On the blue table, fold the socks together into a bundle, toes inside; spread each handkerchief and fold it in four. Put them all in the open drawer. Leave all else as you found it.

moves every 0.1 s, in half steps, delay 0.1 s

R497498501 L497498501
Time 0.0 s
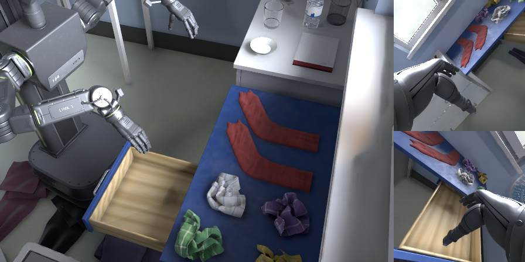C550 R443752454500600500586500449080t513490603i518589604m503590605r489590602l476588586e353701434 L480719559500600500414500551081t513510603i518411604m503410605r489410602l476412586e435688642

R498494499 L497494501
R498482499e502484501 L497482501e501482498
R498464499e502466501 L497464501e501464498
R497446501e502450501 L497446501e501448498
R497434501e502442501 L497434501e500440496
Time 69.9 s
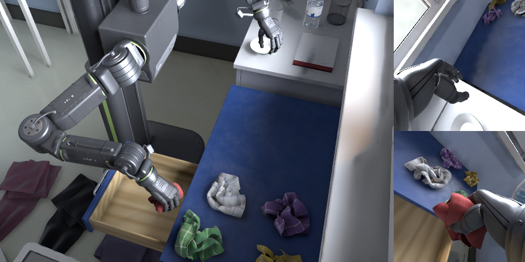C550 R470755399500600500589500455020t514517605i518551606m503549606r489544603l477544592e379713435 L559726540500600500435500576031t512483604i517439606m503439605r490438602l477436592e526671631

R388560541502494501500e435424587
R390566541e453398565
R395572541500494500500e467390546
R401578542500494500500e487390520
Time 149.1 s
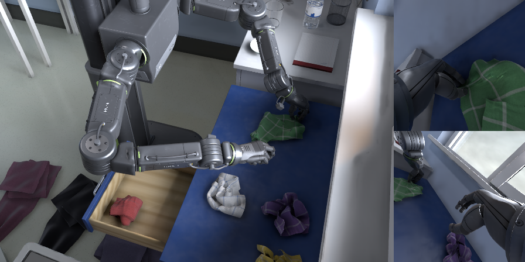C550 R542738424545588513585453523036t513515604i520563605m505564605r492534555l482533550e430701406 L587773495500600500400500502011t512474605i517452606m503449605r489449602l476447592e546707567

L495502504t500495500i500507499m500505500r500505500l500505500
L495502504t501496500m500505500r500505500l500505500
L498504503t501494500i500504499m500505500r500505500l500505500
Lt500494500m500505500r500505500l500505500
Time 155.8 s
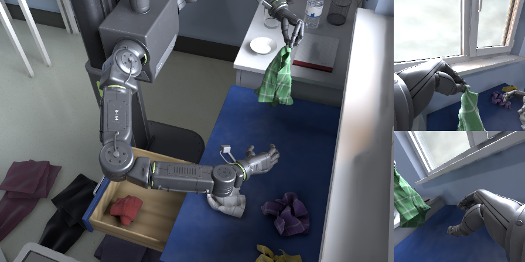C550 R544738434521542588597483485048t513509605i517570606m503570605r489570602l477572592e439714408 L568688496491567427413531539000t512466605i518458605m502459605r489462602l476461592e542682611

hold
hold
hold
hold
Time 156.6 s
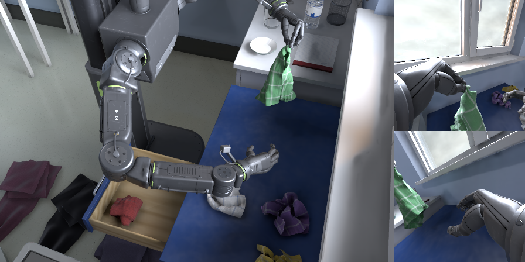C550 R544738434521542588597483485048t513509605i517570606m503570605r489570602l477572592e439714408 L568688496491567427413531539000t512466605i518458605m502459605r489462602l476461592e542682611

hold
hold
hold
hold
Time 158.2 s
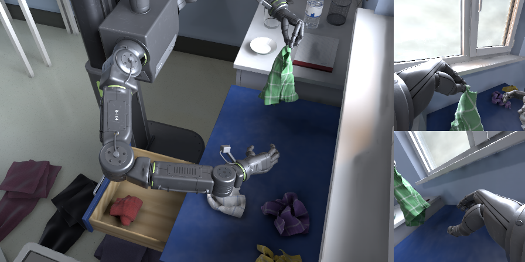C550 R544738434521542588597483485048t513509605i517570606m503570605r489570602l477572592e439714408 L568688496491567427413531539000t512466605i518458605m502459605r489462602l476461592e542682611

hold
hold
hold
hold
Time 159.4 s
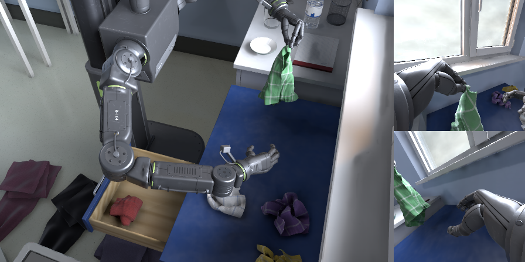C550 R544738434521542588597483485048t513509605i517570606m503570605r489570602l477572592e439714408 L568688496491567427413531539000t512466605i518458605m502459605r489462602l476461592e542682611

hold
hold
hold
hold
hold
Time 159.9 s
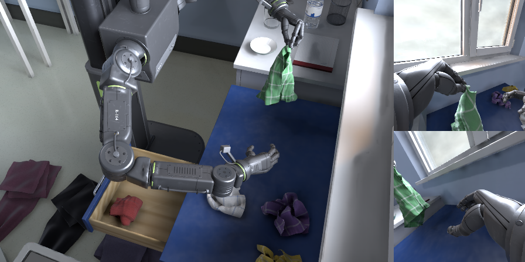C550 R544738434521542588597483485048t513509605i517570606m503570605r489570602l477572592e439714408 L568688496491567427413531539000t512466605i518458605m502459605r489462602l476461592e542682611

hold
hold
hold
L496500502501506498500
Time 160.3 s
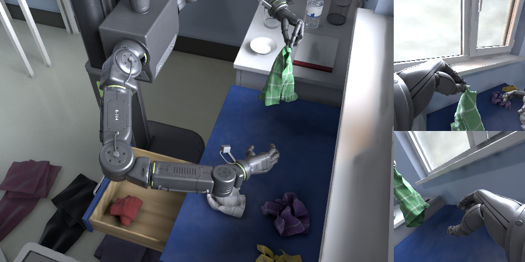C550 R544738434521542588597483485048t513509605i517570606m503570605r489570602l477572592e439714408 L568688496491567427413531539000t512466605i518458605m502459605r489462602l476461592e542682611

L494500501502514497500
L493498500503524495500
L490498501501532494500
L490498501502536492500
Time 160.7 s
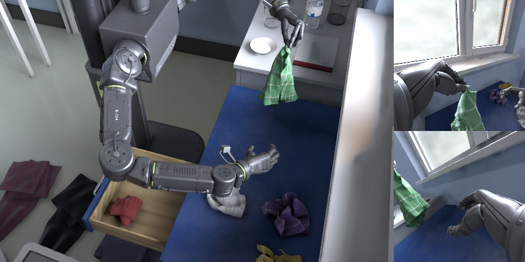C550 R544738434521542588597483485048t513509605i517570606m503570605r489570602l477572592e439714408 L567689495486569429418532547000t512466605i518458605m502459605r489462602l476461592e542682611

L490498501501536491500
L491496499501536491500
L489496498501538491500
L489498498501538491500
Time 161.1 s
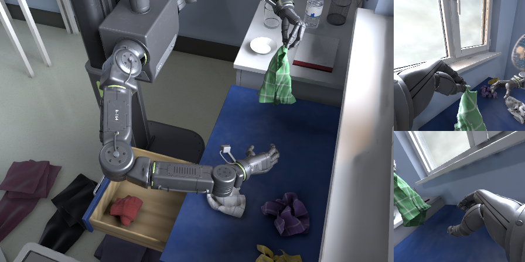C550 R544738434521542588597483485048t513509605i517570606m503570605r489570602l477572592e439714408 L565688495475570434430534563000t512466605i518458605m502458606r489462602l476461592e542683611

L488498500501538491500
L488500500499538490500
L488498500498538492500
L488498500498540492500
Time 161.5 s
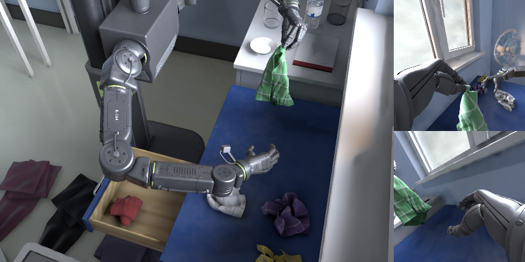C550 R544738434521542588597483485048t513509605i517570606m503570605r489570602l477572592e439714408 L564688495465572440447537576000t511466605i518458605m502458606r489462602l476461592e544688607

L488498497498540492500
L488498497498540492500e511520460
L487498499496538491500
L488498500496538491500
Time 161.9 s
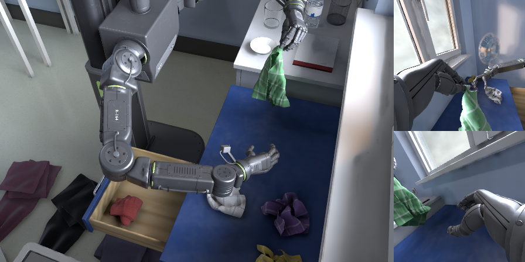C550 R544738434521542588597483485048t513509605i517570606m503570605r489570602l477572592e439714408 L562688495455573449467540586000t511466605i518458605m502458606r489462602l476461592e546693601

L488498500495538492500
L489500498495538492500
L489498498495538492500
L488500497495538492500
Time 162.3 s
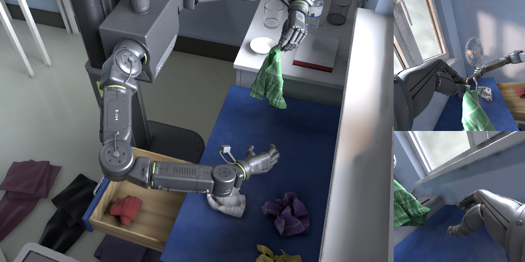C550 R544738434521542588597483485048t513509605i517570606m503570605r489570602l477572592e439714408 L560688495449575457488543589000t511466605i518458605m502458606r489462602l476461592e548696594

L487500499495538492500
L487498499495536492500
L488498500494536494500
Re504502500 L491498499494530494500e501486456
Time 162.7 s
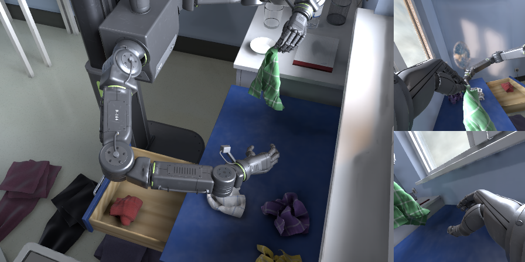C550 R544738434521542588597483485048t513509605i517570606m503570605r489570602l477572592e439714408 L558688494444576467509546589000t511465605i518458605m502458606r489462602l476461592e549697586

L493498500496524495500e499484467
hold
hold
L498498503500502500500
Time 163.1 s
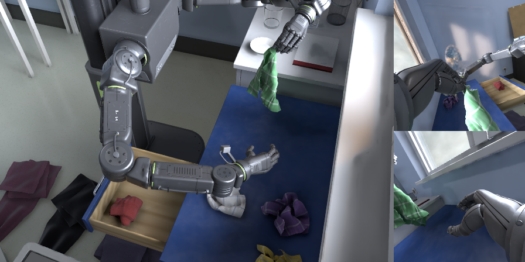C550 R544738434521542588597483485048t513509605i517570606m503570605r489570602l477572592e439714408 L557688494442576472521547586000t511465605i518458605m502458606r489462602l476461592e549695580

L498498503
hold
hold
hold
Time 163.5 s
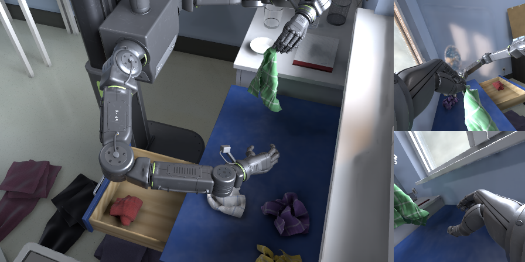C550 R544738434521542588597483485048t513509605i517570606m503570605r489570602l477572592e439714408 L557688494441576473522547586000t511465605i518458605m502458606r489462602l476461592e549694580

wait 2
R499494516502496501500t500505500i500495500m500495500r500495500l500495500
R503488533505492503500i500491500e516514505
R507484554507486507500i500495500m500495500r500495500l500495500e525524509
R509480569508482510500t500504500i500495500m500495500r500495500l500495500e531526510
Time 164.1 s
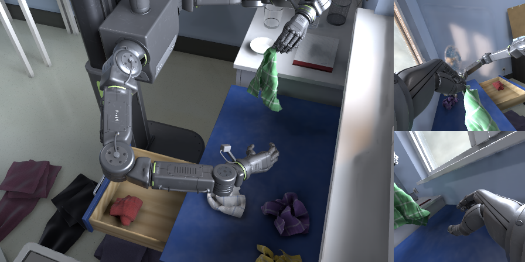C550 R544738436519541589598484487041t513512605i517565606m503566605r489567602l477568592e440714408 L557688494441576473522547586000t511465605i518458605m502458606r489462602l476461592e549694580

R510480579510480511500t500504500m500495500r500495500l500495500e537520509
R510482583508480510500t500504500
R508484587508480510500i500497500m500499500
R507488589506482509500t501509498i500494498m500498499
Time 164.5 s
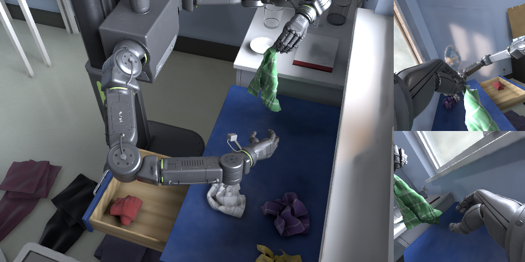C550 R545735448507537593599490496032t513516605i517561606m503561605r489562602l477563592e445718409 L557688494441576473522547586000t511465605i518458605m502458606r489462602l476461592e549694580

R505492588506484509500t500501500i500500499m500499500
R503496586505486508500i500502500
R503500586505488508500
R502502588505490508500
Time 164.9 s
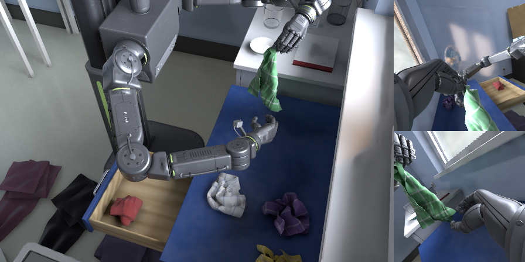C550 R546734462496534594600495506026t513520604i517559605m503560605r489561602l477562592e451720411 L557688494441576473522547586000t511465605i518458605m502458606r489462602l476461592e549694580

R500506587504490505500e535508512
R500508584502492504500m500501500
R498508572501494503500
R499506556501496503500
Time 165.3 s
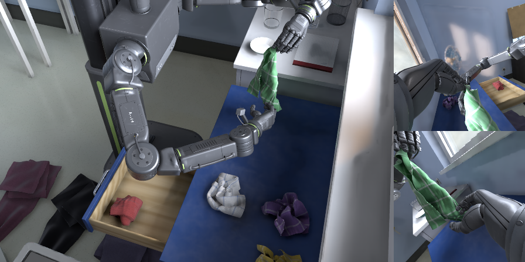C550 R547735476490531594599498511029t513518605i517560605m503560605r489561602l477562592e456721412 L557688494441576473522547586000t511465605i518458605m502458606r489462602l476461592e549694580

R498504534
hold
hold
hold
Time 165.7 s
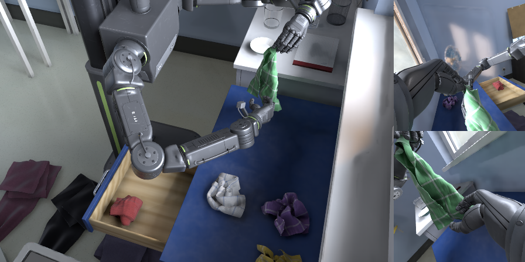C550 R547735483488531594599499513029t513518605i517560605m503561605r489561602l477562592e458722413 L557688494441576473522547586000t511465605i518458605m502458606r489462602l476461592e549694580

hold
hold
hold
hold
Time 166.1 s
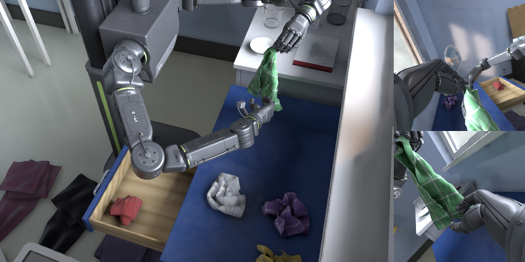C550 R547735483488531594599499513029t513518605i517560605m503561605r489561602l477562592e459722413 L557688494441576473522547586000t511465605i518458605m502458606r489462602l476461592e549694580

hold
R497498489500498500500t500494500i500505500m500505500r500505500l500506500 L496500502498502499500
R499498476498496499500t500493500i500507500m500507500r500507500 L496500502497502498500
R500496458497494501500l500506500 L495500504496504495500
R501496444497492501500l500503500 L495498504494504494500
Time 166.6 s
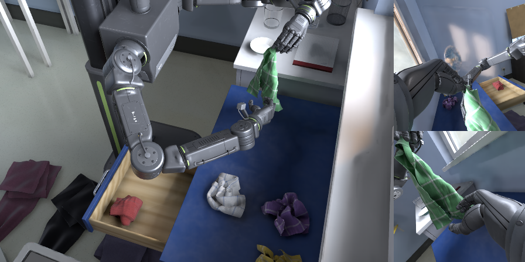C550 R546735481487531594599499514039t513513605i517565605m503566605r489566602l477567592e458722413 L557688494442576473523548585000t511465605i518458605m502458606r489462602l476461592e549695580

R502496436497490501500 L492498505493506493500
R504496432496488500500t500499500 L490498505491506492500
R506496433494486499500 L486498508489508491500
R508496437494484499500 L483498508486510489500
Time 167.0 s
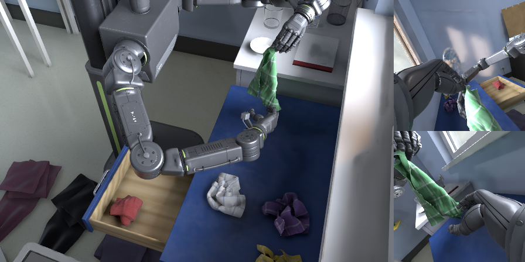C550 R547735470481533592598500520043t513511605i517567605m503568605r489568602l476569592e458721413 L556688495444578471527550582000t511465605i518458605m502458606r489462602l476461592e549695580

R512494451494482499500 L478498510483514490500
R515496467494480499500 L475500510481514488500
R516496482492480498500 L470500510480516490500
R515498491492480498500e552488518 L469500509479516489500e499516509
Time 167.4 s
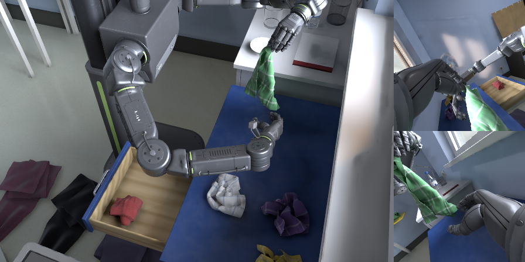C550 R549735462472536589595500530043t513511605i517567605m503568605r489568602l476569592e464721415 L553688496447578468536555575000t511465605i518458605m502458606r489462602l476461592e549697582

R513496494494480499500e550486519 L465498507477516491500
R511496497495482497500 L464498506477516491500
R510496499495482497500 L462498505478516494500
R507498500495484497500 L462500505478514494500
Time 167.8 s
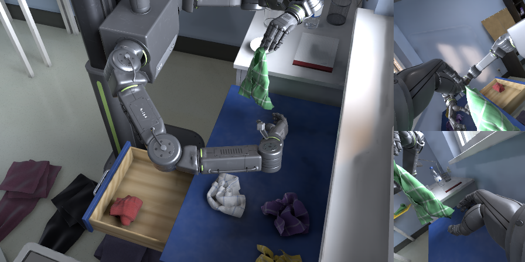C550 R551735460463539584591500540043t513511605i517567605m503568605r489568602l476569592e471719418 L547688496448577463545562564000t510465605i518458605m502457606r489462602l476461592e548700583

R506498501495486497500 L466500502482512496500
R503498502497490498500 L472500504486510496500
hold
R499498502
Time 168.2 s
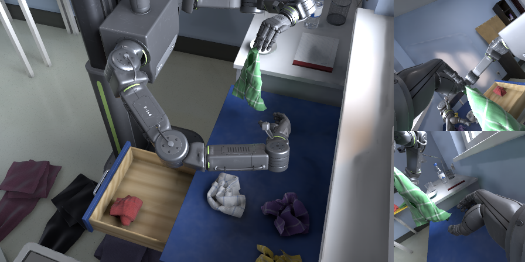C550 R552735460457542580588500547043t513511605i517567605m503568605r489568602l476569592e476718420 L542688497447574459551566554000t510465605i518458605m502457606r489462602l476461592e548704584

hold
hold
hold
hold
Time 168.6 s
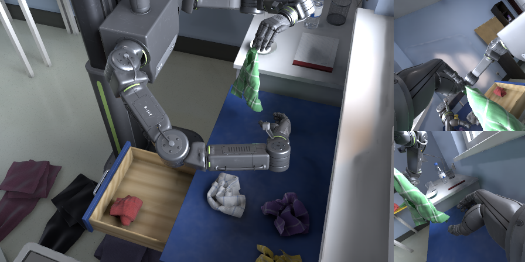C550 R552735460457542580588500548043t513511605i517567605m503568605r489568602l476569592e477718420 L542688497447574458552567553000t510465605i518458605m502457606r489462602l476461592e548705584

hold
hold
hold
hold
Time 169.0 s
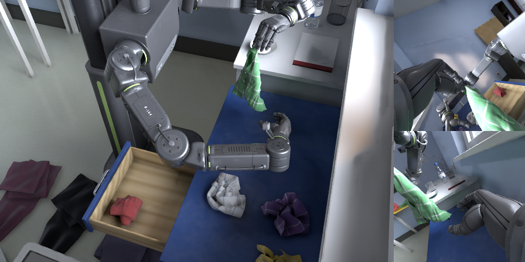C550 R552735460457542580588500548043t513511605i517567605m503568605r489568602l476569592e477718420 L542688497447574459552567553000t510465605i518458605m502457606r489462602l476461592e548705584

hold
hold
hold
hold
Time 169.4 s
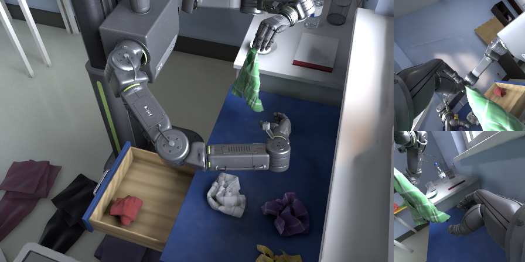C550 R552735460457542580588500548043t513511605i517567605m503568605r489568602l476569592e477718420 L542688497447574459552567553000t510465605i518458605m502457606r489462602l476461592e548705584

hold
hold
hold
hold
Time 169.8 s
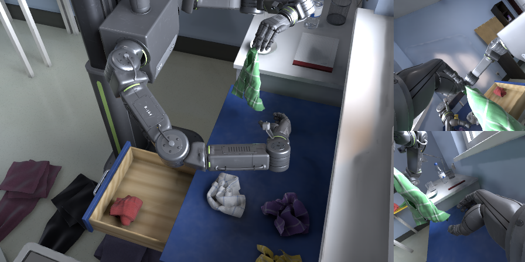C550 R552735460457542580588500548043t513511605i517567605m503568605r489568602l476569592e477718420 L542688497447574459552567553000t510465605i518458605m502457606r489462602l476461592e548705584

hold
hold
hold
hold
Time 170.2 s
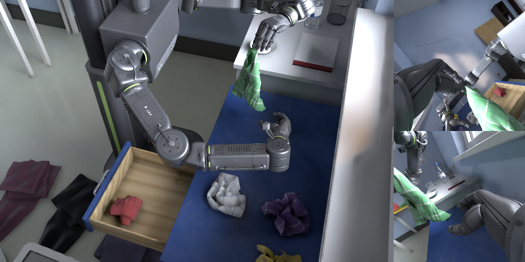C550 R552735460457542580588500548043t513511605i517567605m503568605r489568602l476569592e477718420 L542688497447574459552567553000t510465605i518458605m502457606r489462602l476461592e548705584

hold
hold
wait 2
R491500506t500503500i500497500m500497500r500497500l500497500
R484500511502502501500t500505500i500495500m500495500r500495500l500495500
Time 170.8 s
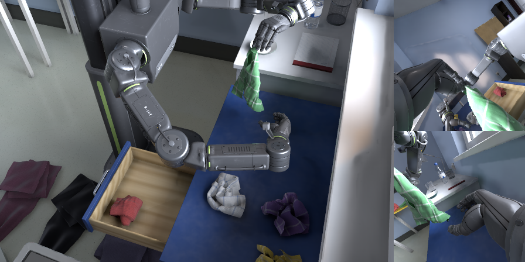C550 R552735460457542580588500548043t513511605i517567605m503568605r489568602l476569592e477718420 L542688497447574459552567553000t510465605i518458605m502457606r489462602l476461592e548705584

R476502516503506502500t500505500i500495500m500495500r500495500
R470502522505508503500t500502500i500499500m500499500r500496500l500497500
R466502524505510503500t500509498i500495499m500498499
R467502527505510503500t500502500i500498500m500499500e458504481
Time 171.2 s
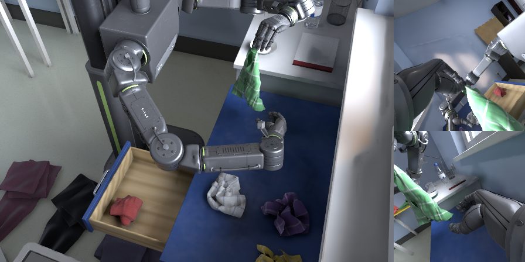C550 R548735463459540582589500545035t513516605i517563605m503563605r489562602l476564592e473719418 L542688497447574459552567553000t510465605i518458605m502457606r489462602l476461592e548705584

R468502529505510503500t501509498i500494499m500497499
R469504531505508503500t500497501i500501501m500499501
R469506531505508503500i500502500
R471506532503508502500
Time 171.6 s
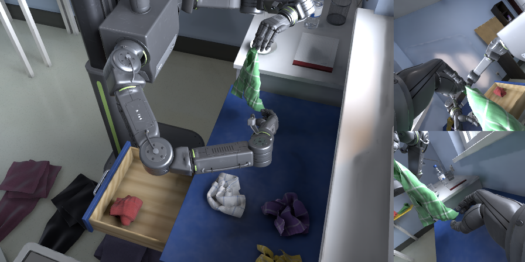C550 R544736467463537585592500540027t513521604i517560605m503561605r489562602l476564592e465720415 L542688497447574459552567553000t510465605i518458605m502457606r489462602l476461592e548704584

R472504534503506502500i500501500
R474504535503506502500
R475504536
R478504536
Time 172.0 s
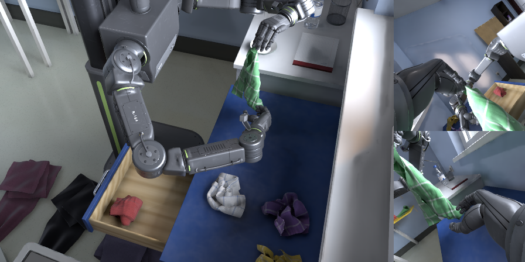C550 R539737473466535587593501536031t513517605i517561605m503561606r489562602l476564592e460721414 L542688497447574459552567553000t510465605i518458605m502457606r489462602l476461592e548704584

R480506537
R483506539
R486506541
R489506540
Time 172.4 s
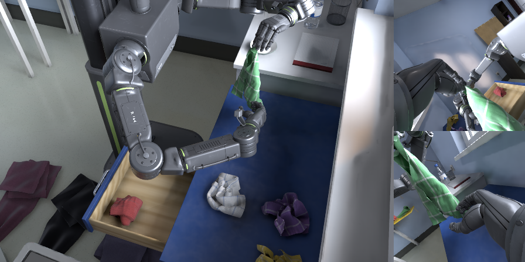C550 R537738479466535588593501536031t513517605i517561605m503561606r489562602l476564592e458722413 L542688497447574459552567553000t510465605i518458605m502457606r489462602l476461592e548704584

R491506541
R493506542
R493506542e510502504
R491506541
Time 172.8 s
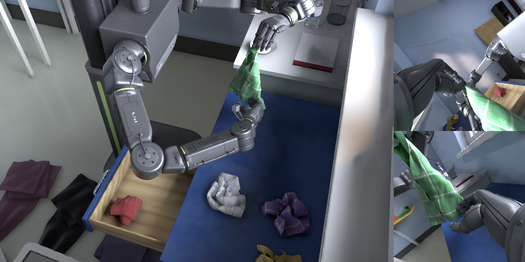C550 R535739485466534587593501536031t513517605i517561605m503561606r489562602l476564592e458723414 L542688497447574459552567553000t510465605i518458605m502457606r489462602l476461592e548704584

R488506539
R481506538
R478504536
R475504534
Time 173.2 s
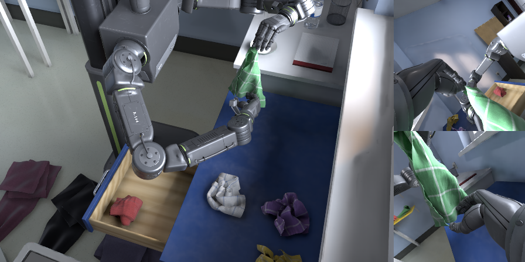C550 R533740492466534587593501536031t513517605i517561605m503561606r489562602l476564592e459723414 L542688497447574459552567553000t510465605i518458605m502457606r489462602l476461592e548704584

R476502528
R481502519
R488500512
hold
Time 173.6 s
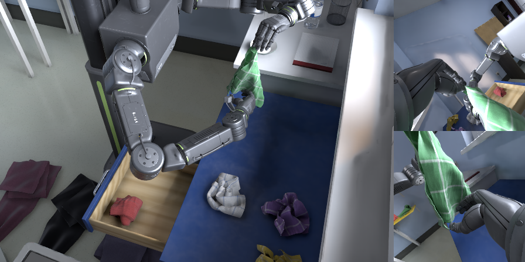C550 R530741496466535588593501536031t513517605i517561605m503561606r489562602l476564592e458723414 L542688497447574459552567553000t510465605i518458605m502457606r489462602l476461592e548704584

hold
hold
hold
hold
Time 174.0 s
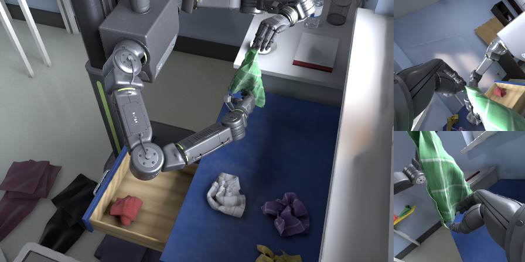C550 R530741496466534588593501536031t513517605i517561605m503561606r489562602l476564592e457724414 L542688497447574459552567553000t510465605i518458605m502457606r489462602l476461592e548704584

hold
hold
hold
hold
